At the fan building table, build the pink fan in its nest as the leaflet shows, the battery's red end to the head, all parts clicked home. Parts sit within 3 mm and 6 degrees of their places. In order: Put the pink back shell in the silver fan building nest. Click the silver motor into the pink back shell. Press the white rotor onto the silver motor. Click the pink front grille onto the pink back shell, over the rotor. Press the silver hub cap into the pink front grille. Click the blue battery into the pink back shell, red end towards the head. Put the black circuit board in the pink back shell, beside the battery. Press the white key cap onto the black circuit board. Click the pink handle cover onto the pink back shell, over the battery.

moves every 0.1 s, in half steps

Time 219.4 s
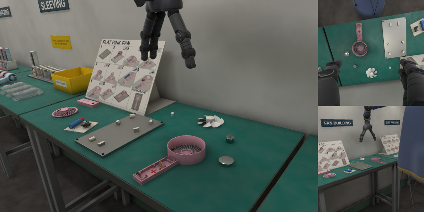C522 R504529409501600500443500582152t500408677i515590678m485590678e515419303

R497498500t500501500i500499500m500499500
R499508496t500509500i500491500m500491500
R503522489t500512500i500488500m500488500
R508544480500498500500t500511500i500489500m500489500
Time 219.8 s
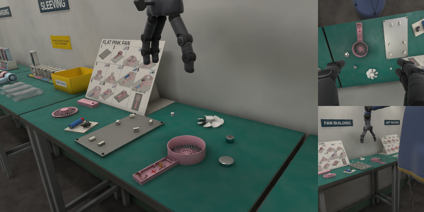C522 R504533408501600500442500582139t500418677i515580679m485580679e516421302

R514562472500496500500t500509499i500490499m500490499
R515576465500496500500t500507500i500490500m500490500e534542483
R519584460500496500500t500506500i500496500m500496500e537544480
R518588459500494500500t500504500e537548480
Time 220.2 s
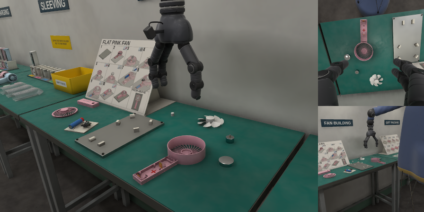C522 R508547401500600500440500580122t500426677i515571678m485571678e523428298

R518588459500494500500t500505502i500492501m500492501e537552480
R518586462500496500500t500499500i500497500m500497500e534552483
R515578467500496500500t500501500i500501500m500501500e531550486
R511562474t500514500i500491500m500491500e524540490
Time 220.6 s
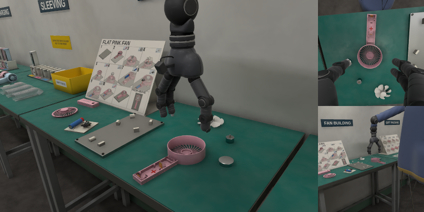C522 R513568393500600500437500578118t500429677i515569679m485569679e530438294

R504544484t500502499i500501499m500501499e516530496
R500526492t500508500i500492500m500492500
R500514497t500493499i500505499m500505499
hold
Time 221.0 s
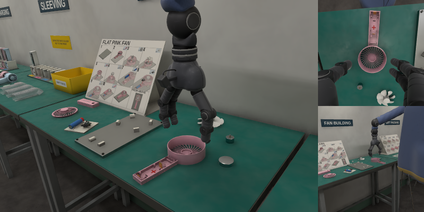C522 R513573391500600500437500578106t500435677i515564678m485564678e532442294

hold
R497498500
Ri500501500m500501500
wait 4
R497496500
R494494500
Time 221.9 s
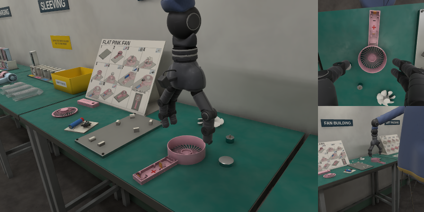C522 R513573391500600500437500578116t500430677i515568678m485568678e532443294

hold
hold
R499500501t500502500i500499500m500499500
R500512500500498500500t500503500i500498500m500498500
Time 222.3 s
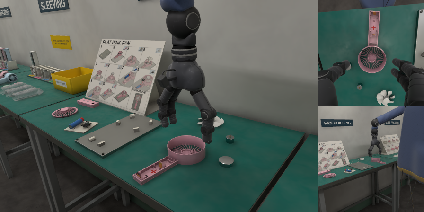C522 R513573391500600500437500578116t500430677i515568678m485568678e532442294

R501524501t500506501i500495501m500495501
R503536503t500501500i500499500m500499500
R501542504t500503500i500497500m500497500
R500544503t500500499i500499500m500499500e506530514
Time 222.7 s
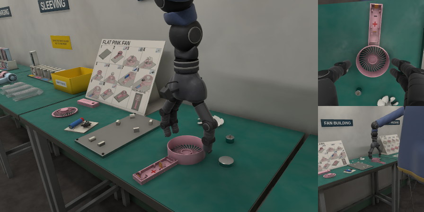C522 R514580391500600500436500577110t500434677i515566678m485566678e533448296

R499542501t500501500i500498500m500498500e504526513
R496536501t500499500i500499500m500499500
R497530500m500500499
R499516501m500501500
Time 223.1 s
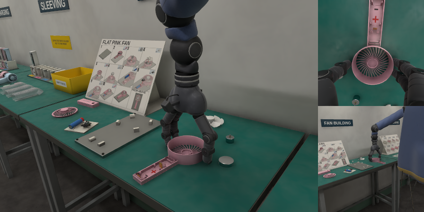C522 R514589392500600500436500577108t500434677i515564678m485564678e534452298

Ri500501500m500501500
Ri500501500
Rt500504500i500496500m500495500
Rt500505500i500495500
Ri500495500m500494500
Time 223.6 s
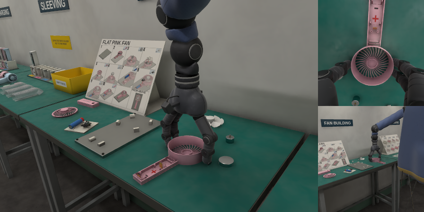C522 R514589392500600500436500577104t500436677i515563678m485562678e534453298

Rt500503500i500495500m500494500
Rt500502500i500495500m500494500
Rt500499500i500499500
Rt500501500i500498500m500498500
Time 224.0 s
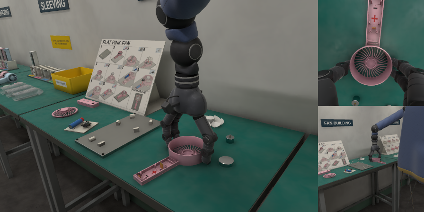C522 R514589392500600500436500577100t500437677i515560678m485558678e534453298

Rt500506500i500495500m500496500
Rt500509500i500493500m500494500
hold
Rt500510500i500491500m500491500
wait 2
R490488507
R480478520500498500500
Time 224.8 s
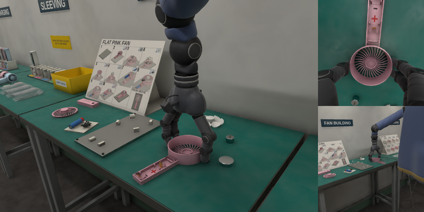C522 R514589392500600500436500577097t500439677i515559678m485557677e534452298

R461472543500496500500
R443474564499496499500e467490565
R430478580499494499500e457494584
R424480585500492500500e454500587
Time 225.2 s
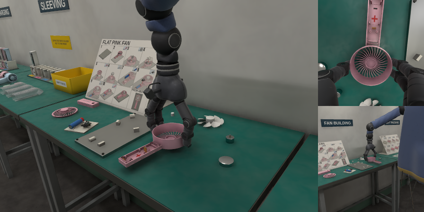C522 R501583407500600500433500574097t500439677i515559678m485557677e527450310

R424482585500492500500e451502584
R424482585500492500500e448504584
R423484587500490500500e444506582
R423484587500490500500e440508584
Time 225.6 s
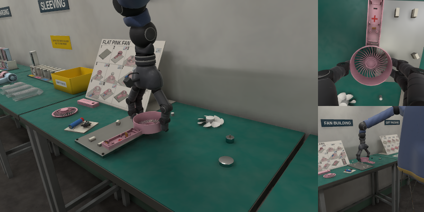C522 R488581423500600499429500571097t500439677i515559678m485557677e516450328

R424488583500492500500e440510578
R430492577501494501500e443510570
R448502556
R469508534
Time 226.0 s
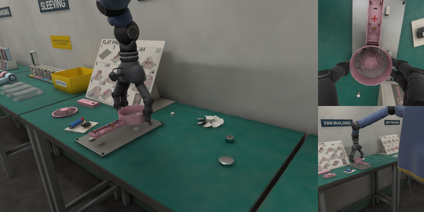C522 R474580438499600499426500567097t500439677i515559678m485557677e504451343

R485508516
R493504507
R496500501501498499500
hold
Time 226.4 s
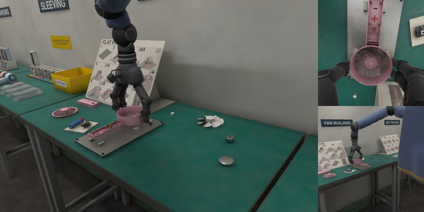C522 R472581441499600499426500567097t500439677i515559678m485557677e502453345

hold
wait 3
R500498500
hold
R499498499
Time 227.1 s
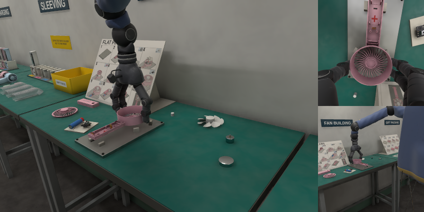C522 R473581441500600500425500567097t500439677i515559678m485557677e502453345

hold
hold
R501508501499502501500
R503520503
R501526501
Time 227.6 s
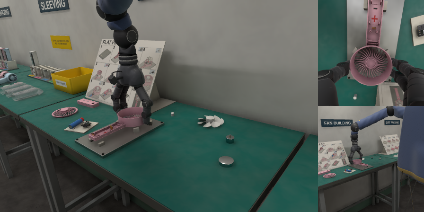C522 R473583441499600499426500567097t500439677i515559678m485557677e503455346

R500522500
hold
R497502500
hold
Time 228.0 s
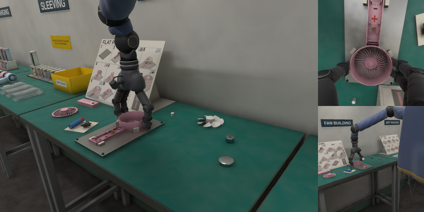C522 R473587441499600499426500567097t500439677i515559678m485557677e503457346

hold
Rt500508500i500494500m500494500
Rt500503500i500498500m500498500
Rt500499500i500501500m500501500
Rt500498500i500502500m500502500
Rt500497500i500503500m500503500
Rt500496500i500505500m500505500
R499498499t500492500i500508500m500512500
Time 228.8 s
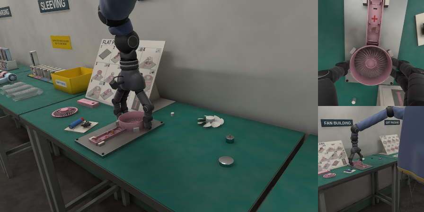C522 R473587441499600499426500567105t500434677i515563678m485561677e503457346

Rt500495500m500512500
Ri500504500m500510500
Rm500502500
Rm500498501
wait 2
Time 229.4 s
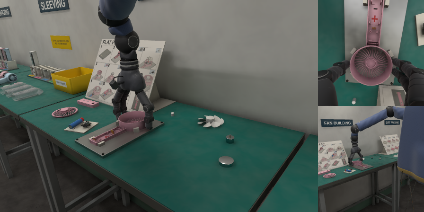C522 R473587441499600499426500567116t500431677i515568678m485570678e503457346

Rm500497500
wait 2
Rt500498500i500502500m500501500
Rm500501500
hold
Rm500501500
hold
Rm500502500
hold
R497488500t500509500i500491500m500491500
R497472500t500512500i500487500m500488500
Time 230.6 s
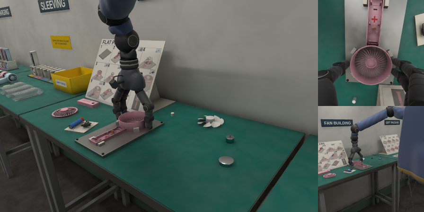C522 R473586441499600499426500567116t500430677i515568678m485568678e503457346

R507452496t500511500i500487500m500488500
R525440486t500507500i500488500m500488500e505460477
R551446474t500493500i500500501m500495500
R577466461t500505501i500488500m500490500
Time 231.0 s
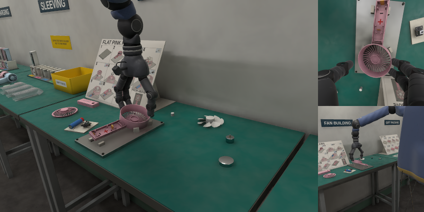C522 R479574438498600500425499567105t500437677i515567677m485563678e505449341

R599492451t500522499i500474499m500476499
R608508444499504496500t500538495i500456498m500462497
R617522435t500527496i500452501m500461498e538500453
R620536430t500509499i500450504m500465499e527502464
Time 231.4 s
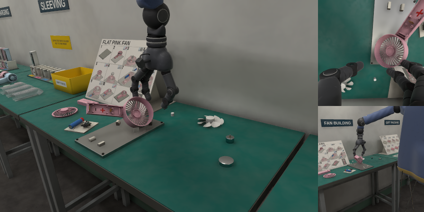C522 R494569433494600505427492568080t500469674i515587671m485555677e516447326

R614548424t500492502i500449505m500480499e515506481
R604546428t500506498i500424506m500484498e508502489
R590544431t500510496i500423505m500486497e497494500
R579528446487488479500t500516495i500451496m500483497e493488504
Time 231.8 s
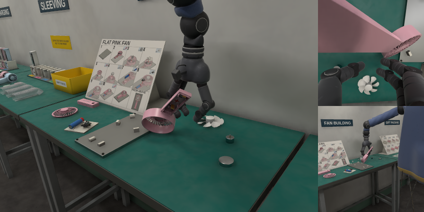C522 R521576417495600502429495570028t500475672i515528675m485523674e525449314

R584500454t500517495i500474495m500483496e501486490
R589502453t500495505i500505504m500505504e511498477
R590510454497500494500t500495505i500506505m500505504e517508474
R586514455t500489506i500510505m500511505e518512473
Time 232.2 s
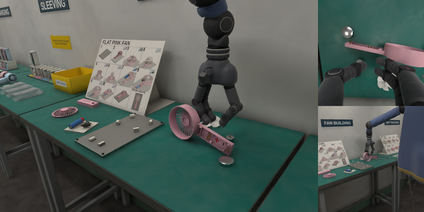C522 R539577408500600500427500569024t500476675i515523677m485521677e527448308

R565516466t500496502e515514481
R537518480i500502501e511520491
R517516491e506516500
R507510496m500501500
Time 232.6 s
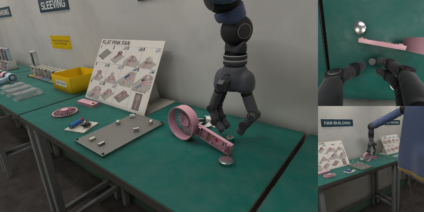C522 R547581404500600500427500569029t500473676i515525678m485525678e530450305

R501502499
hold
hold
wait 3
R497496503
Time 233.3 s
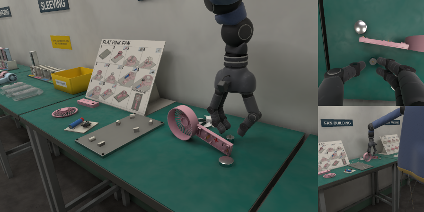C522 R548582404500600499427501569030t500473676i515525678m485525678e530450305

hold
R496498501
hold
hold
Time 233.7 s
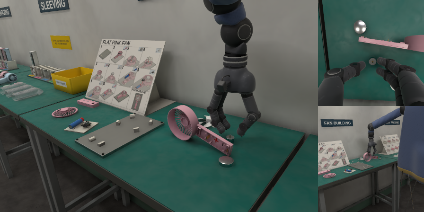C522 R547582404500600499427501569030t500473676i515525678m485525678e530450305

R500514500t500503500i500497500m500497500
R500530500501500501500t500502499i500497499m500498499
R500540500t500502500i500497500m500498500
R500534500t500502500m500498500
